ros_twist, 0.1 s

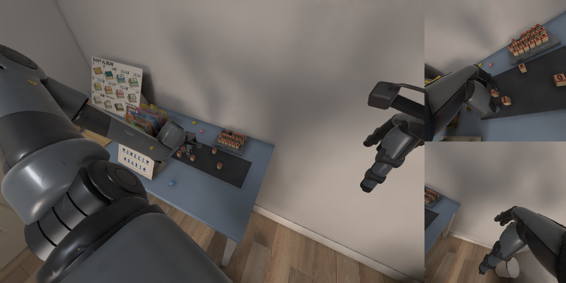R 441 -53 382, 0 0 -100, 100 0 0, 96, tips 17 -13 122, 29 106 123, 6 107 125, -18 107 121. L 417 441 65, 0 0 -100, -85 -52 0, 11, tips 16 -27 123, 25 -66 125, 6 -44 75, -13 -40 67. Camera 112 52 621, 53 45 -72, 65 -76 0

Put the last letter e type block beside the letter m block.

right_twist: {linear: {x: 0.000, y: 0.000, z: 0.000}, angular: {x: 0.00, y: 0.00, z: 0.00}}
right_gripper: {position: 0.096}
right_thumb: {thumb_x: 0.000, thumb_y: 0.000, thumb_z: 0.000}
right_index: {index_x: 0.000, index_y: 0.000, index_z: 0.000}
right_middle: {middle_x: 0.000, middle_y: 0.000, middle_z: 0.000}
right_ring: {ring_x: 0.000, ring_y: 0.000, ring_z: 0.000}
left_twist: {linear: {x: 0.000, y: 0.000, z: 0.000}, angular: {x: 0.00, y: 0.00, z: 0.00}}
left_gripper: {position: 0.011}
left_thumb: {thumb_x: 0.000, thumb_y: 0.000, thumb_z: 0.000}
left_index: {index_x: 0.000, index_y: 0.000, index_z: 0.000}
left_middle: {middle_x: 0.000, middle_y: 0.000, middle_z: 0.000}
left_ring: {ring_x: 0.000, ring_y: 0.000, ring_z: 0.000}
